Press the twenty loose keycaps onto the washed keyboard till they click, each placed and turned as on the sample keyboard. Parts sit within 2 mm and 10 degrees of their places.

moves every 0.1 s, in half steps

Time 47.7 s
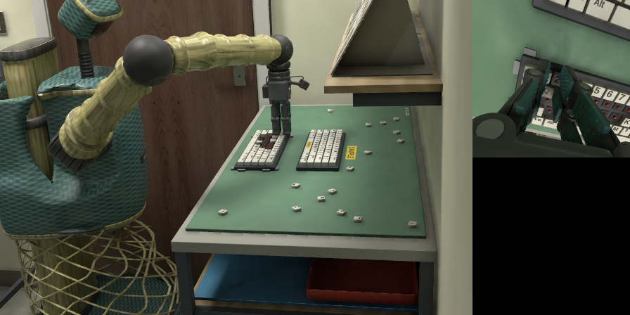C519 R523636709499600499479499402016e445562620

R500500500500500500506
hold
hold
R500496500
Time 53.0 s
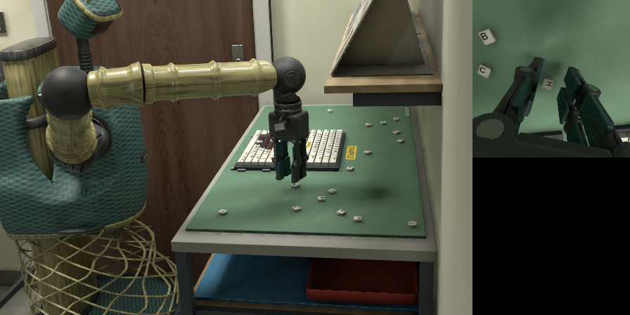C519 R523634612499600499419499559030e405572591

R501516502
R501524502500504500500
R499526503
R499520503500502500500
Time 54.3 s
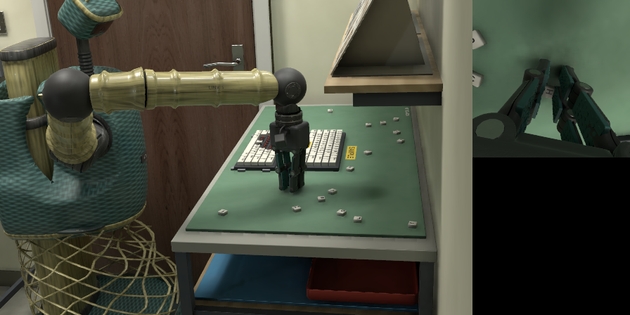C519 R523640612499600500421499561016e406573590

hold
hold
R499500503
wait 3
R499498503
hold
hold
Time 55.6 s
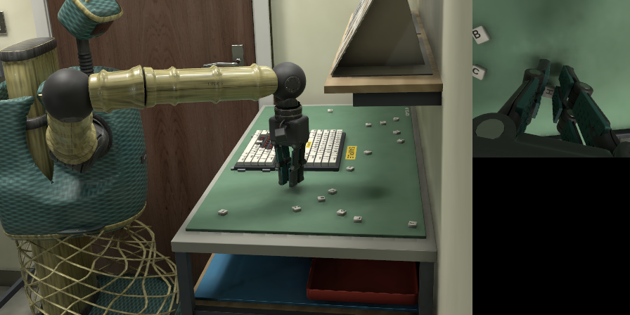C519 R523637613499600500419499559016e405573590

R500450532500446500500e505490507
R498456547500426500500e509494506
R499464559500412500500e512498506
R498478564500406500500e516502506
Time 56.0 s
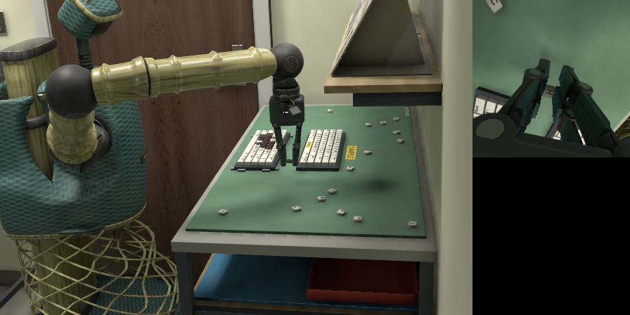C519 R523627624499600499400499502016e407571592

R497490570500406500500e519504504
R496498571500406500500e521506502
R497500573501406502500e522506504
R496500576501406502500e523504506
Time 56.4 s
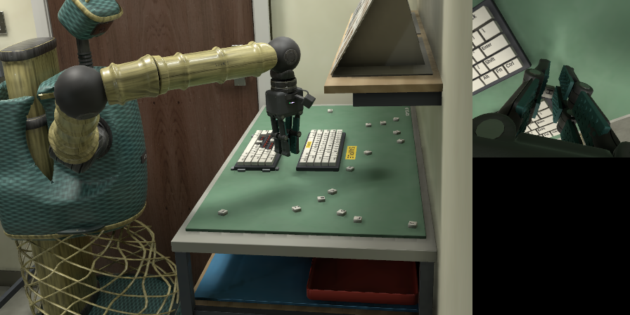C519 R522626639498600499423498436016e411572593

R493500578500406500500e525504507
R491498579502406499500e523502509
R488500578503406501500e526504509
R487500580501406502500e528502510
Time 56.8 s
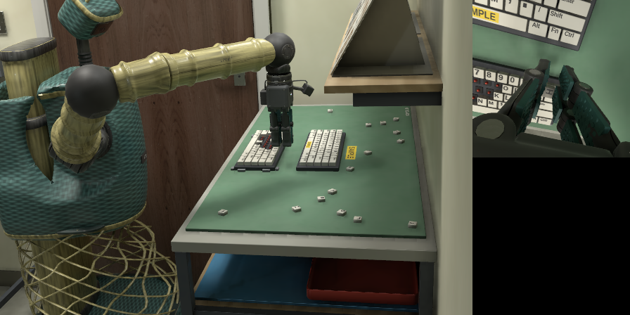C519 R520626656499600499484499401016e417572595

R485500581500406500500e530502511
R482498580500406500500e528502512
R480500580501406502500e528504512
R478502578501406502500e530504511
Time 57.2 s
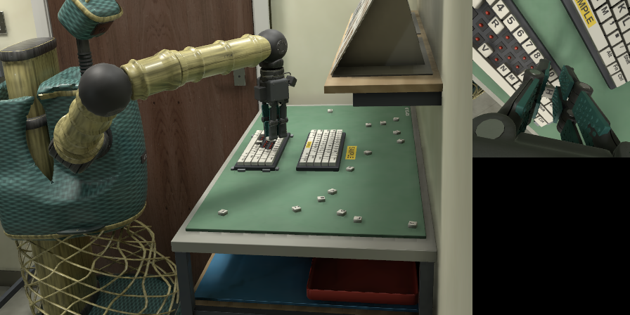C519 R517626673499600498552499415016e423573598

R477506576503408501500e530506511
R474514571503410501500e528510510
R474524564500414500500e527514508
R481528547500432500500e525516505
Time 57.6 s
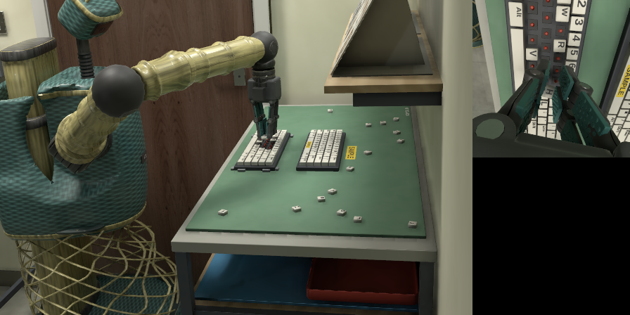C519 R511630688499600498593500464016e430574600

R488528532501454502500
R492524517501476502500
R496518505
R500512500
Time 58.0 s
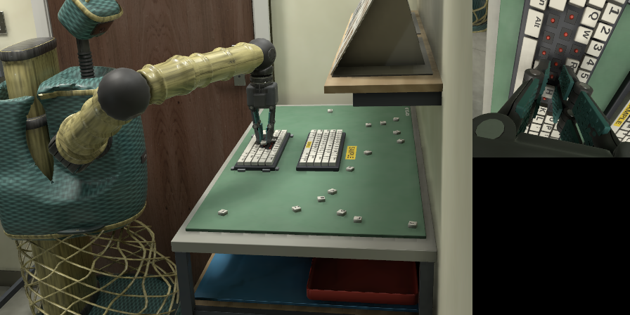C519 R510635691499600499598501479016e433576600

R500508500502500499500
hold
hold
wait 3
R500500500500498500500
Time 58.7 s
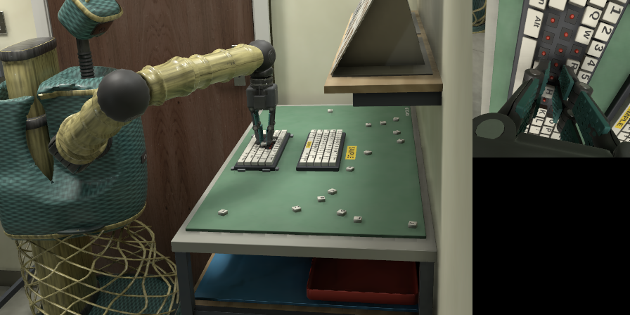C519 R510636691499600499598501479016e432577600

hold
hold
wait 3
R500500500500500500510
hold
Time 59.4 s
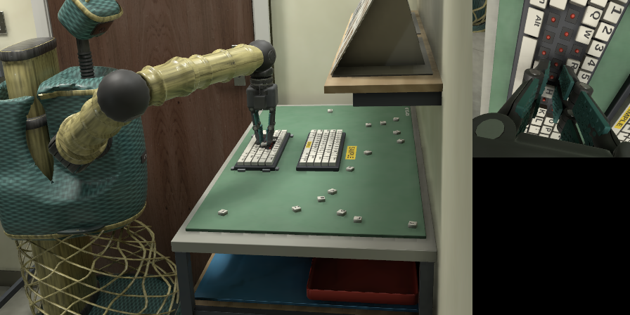C519 R510636691499600499598501480021e432577600

R500500500500500500506
hold
hold
R501496502
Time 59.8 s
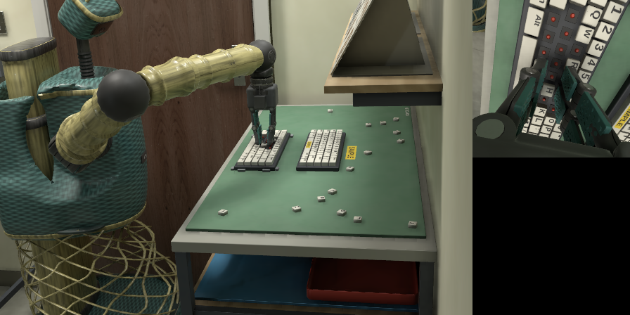C519 R510636691499600499598501480022e432577600

R499490503500500500504
R499490506506500498500
R501492509512500496500
R501496504511500498500
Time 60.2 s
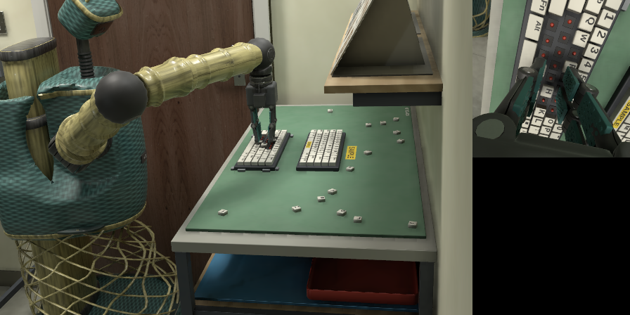C519 R510634692500600504598501480026e431578599

hold
hold
R499500503500500500474
hold
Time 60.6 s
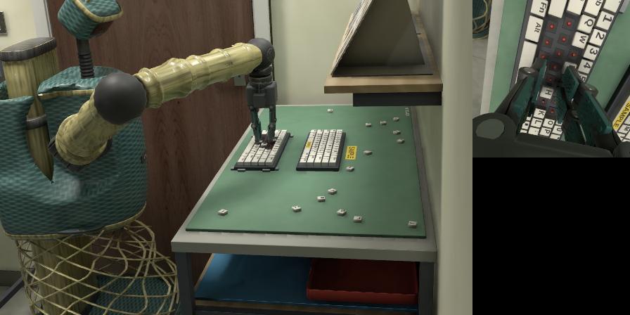C519 R510634692501600506598501480018e431578598

hold
hold
R500502500
R500508500
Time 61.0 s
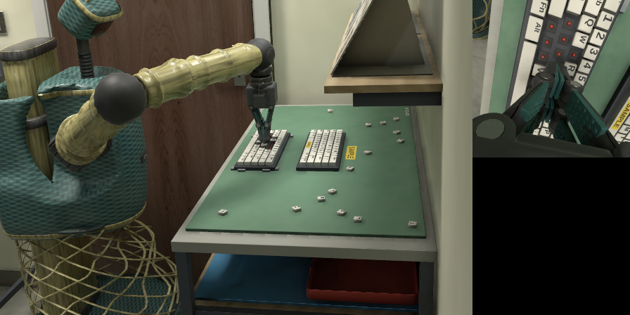C519 R510634692501600506598501480000e431578598

R500516500
R500520500
R499522503e505516494
R501532502e508520494
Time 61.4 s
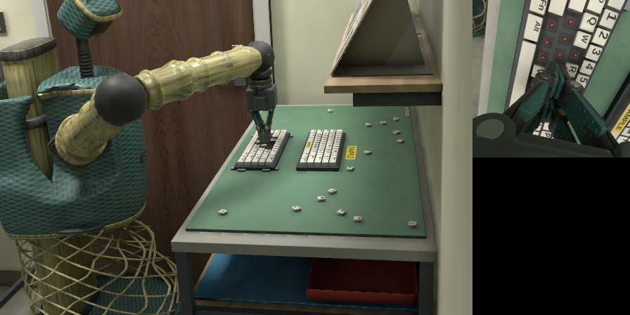C519 R510636692501600505598500480000e431579598

R501536502e504516495
hold
hold
hold
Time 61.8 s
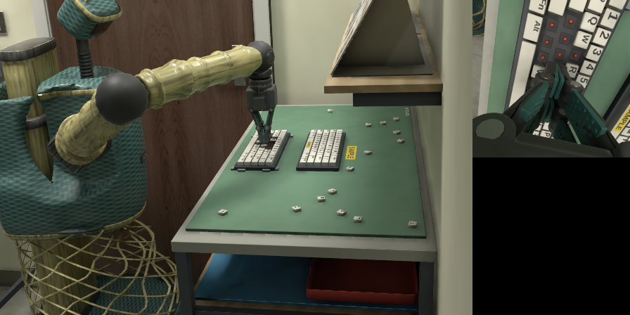C519 R510636692501600503598500480000e432579599

R501502502
R501472504506502501524
R510452515504514499500
R522444531502532499500e515464529
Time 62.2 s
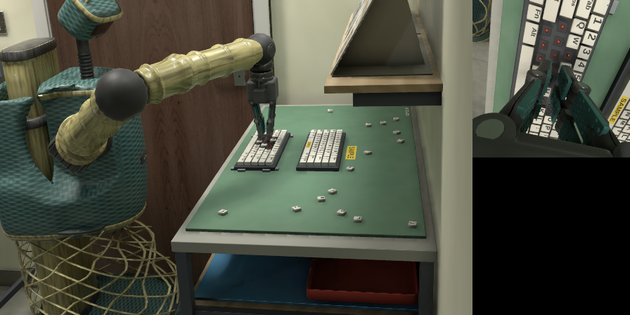C519 R512629694501600505596500473024e431576600

R546456556500558500500e537450554
R563470578498582501500e554434582
R571484589498594501500e561430599
R572494594498596501500e559436607
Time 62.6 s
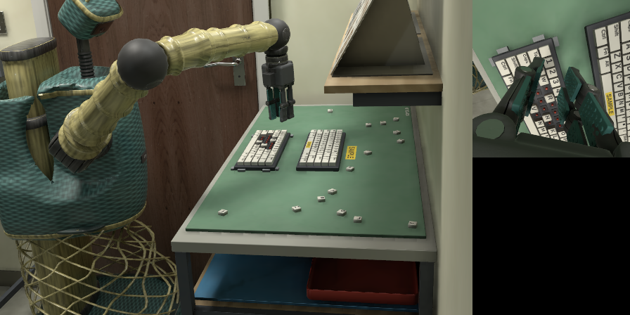C519 R526624710503600502563500422030e442564616

R571500589498596501500e556442612
R571500589500598500500e552446617
R568500589500598500500e547452618
R563500588500598500500e544460620
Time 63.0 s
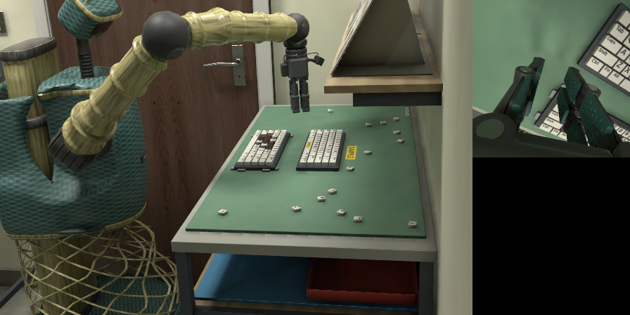C519 R539624727502600499504499400030e454552641

R561502589500598500500e539466624
R560500590500598500500e537472628
R558500591500596500500e533480625
R556502592502596499500e530488628
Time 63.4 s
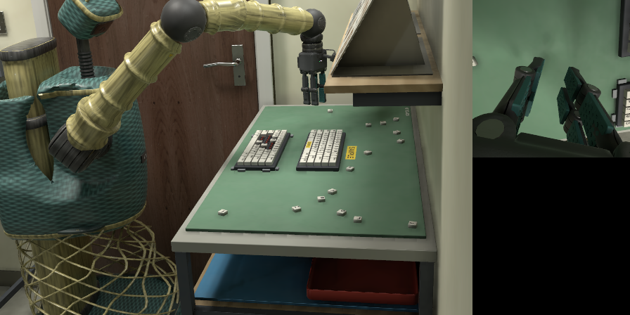C519 R554624748500600497429498429030e463546669

R553512595503598501500e529498626
R550522594503596501500e529508623
R547534589502592499500e525516614
R539542578501582497500e522522599
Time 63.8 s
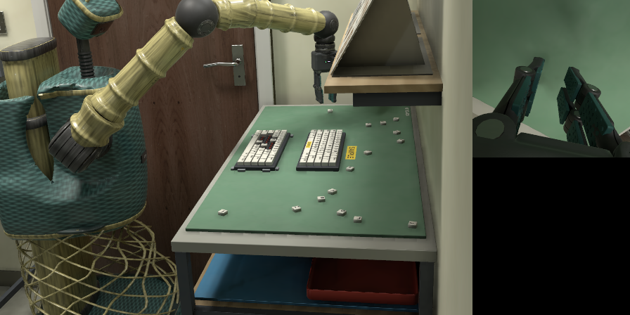C519 R565629768499600498400499492030e470548696

R526532555502560499500
R514518531502536499500
R506506513501516497500
R502504503
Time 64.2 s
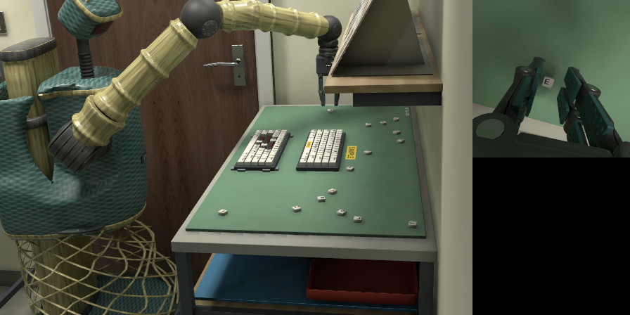C519 R568633774499600498401500516030e472551706

hold
hold
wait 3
R499500498
hold
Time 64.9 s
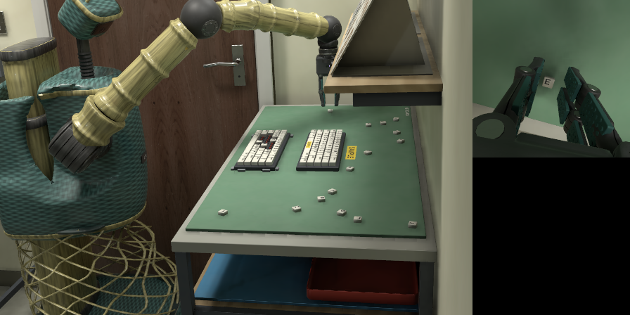C519 R568633774500600499401500515030e472551706

hold
hold
R500508500
R500516500
R500524500500502500500
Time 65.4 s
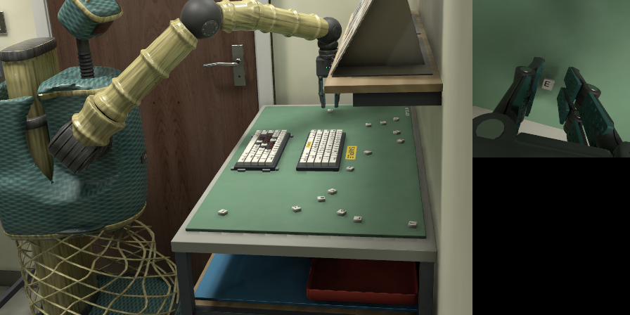C519 R568635773500600499401500515030e472551706

R498528501
R498522501
R500512500
hold
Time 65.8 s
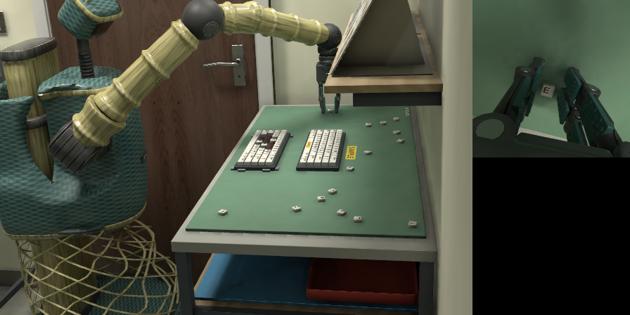C519 R568639773500600499401500516030e473552707

R500502500
R500500500500500500481
hold
hold
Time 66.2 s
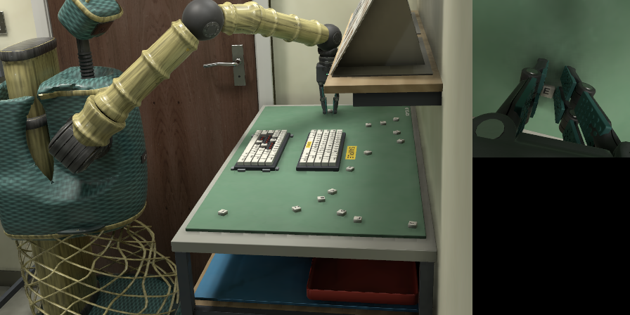C519 R568640773500600499401500516020e473552707

hold
hold
R500500500500500500494
hold
hold
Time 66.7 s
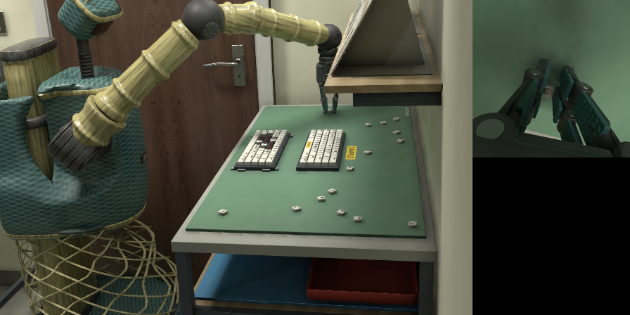C519 R568640773500600499401500516016e473552707

R499484498
R495468493500496500500e494492485
R483454473500482500500
R470450446501466502500
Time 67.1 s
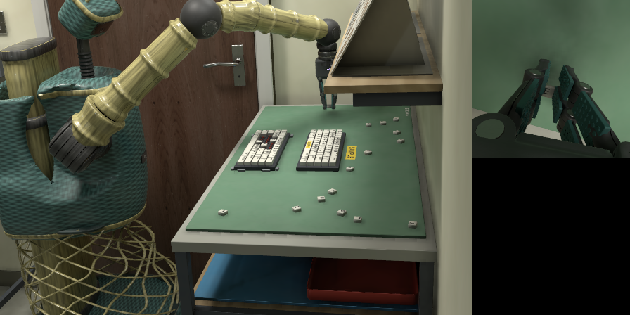C519 R566634771500600498401500510016e471550703

R456450419501454502500
R447458405500448500500e459466387
R441472400500444500500e459476377
R440486398499442503500e459488380
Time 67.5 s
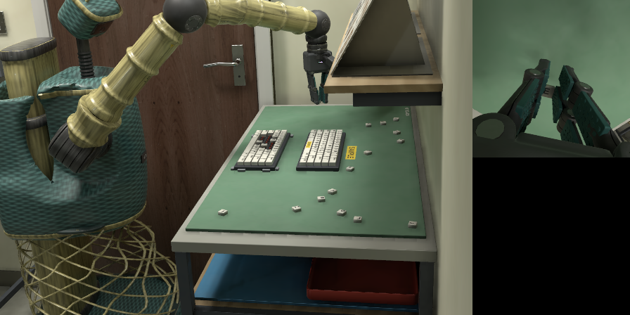C519 R555626752500600499404500473016e462542680

R440494398499442503500e458496383
R441500400498444501500e458504383
R441500400498444501500e457510384
R439500401499444503500e453516386
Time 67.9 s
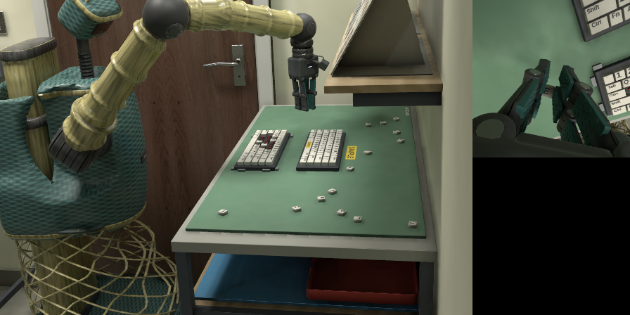C519 R543625733500600499421500439016e452542654

R437504402499444503500e450522389
R437510402498444501500e450528391
R441520407498444501500e450536396
R445528417498448501500e455540407
